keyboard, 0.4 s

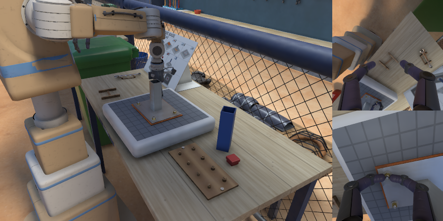R -40 520 1025, 0 100 0, 27 0 -96, 8, tips 0 -13 131, 0 12 131. L -432 348 1264, 0 100 -1, 31 0 95, 57, tips 0 37 146, 0 -36 146. Base. Camera 599, 0 50 87, 100 1 0

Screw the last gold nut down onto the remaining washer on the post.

R> d1 r3 x1 thumb 0 -8 4 index 0 9 5
